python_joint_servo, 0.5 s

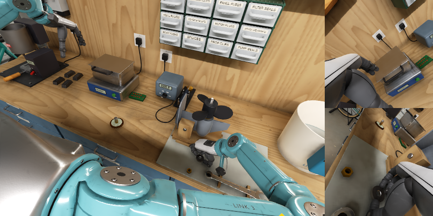R joints 51 79 -74 97 114 -39 -62, 402 -382 9, 0 -1 -100, 53 85 0, 18, tips 17 23 107, 17 69 108, 6 44 75. L joints 97 43 -62 105 66 -98 55, 521 200 341, 0 0 -100, -100 0 0, 96, tips 15 12 123, 21 -106 124, 4 -106 125. Torso joints 363. Base. Camera 1 -316 643, 70 19 -69, 29 -96 4
right.servo_j([0.888, 1.387, -1.289, 1.693, 1.994, -0.689, -1.084])
right.gripper.move(0.018)
right.move_thumb(0.017, 0.023, 0.107)
right.move_index(0.017, 0.069, 0.108)
right.move_middle(0.006, 0.044, 0.075)
left.servo_j([1.691, 0.745, -1.091, 1.839, 1.157, -1.716, 0.956])
left.gripper.move(0.096)
left.move_thumb(0.015, 0.012, 0.123)
left.move_index(0.021, -0.106, 0.124)
left.move_middle(0.004, -0.106, 0.125)
torso.move(0.363)
base.move(0.000, 0.000, 0.000)

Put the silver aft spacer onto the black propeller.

right.servo_j([0.886, 1.385, -1.289, 1.691, 1.994, -0.688, -1.085])
right.gripper.move(0.001)
right.move_thumb(0.018, 0.029, 0.105)
right.move_index(0.018, 0.061, 0.105)
right.move_middle(0.006, 0.043, 0.072)
